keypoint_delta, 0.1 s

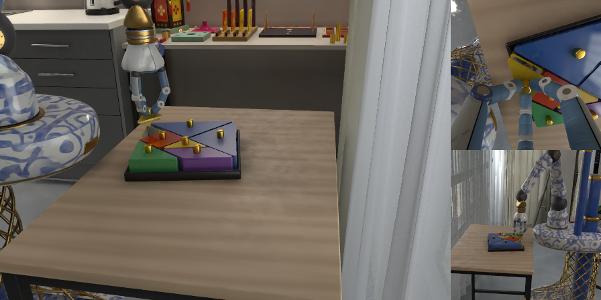R -188 310 970, -1 100 0, 68 1 -73, 9, tips 0 -13 146, 12 6 146, -10 5 146. Base. Camera 409, -1 40 92, 100 3 0

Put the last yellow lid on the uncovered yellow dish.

R500503500507500493494500507t500512494i484492490m516492490
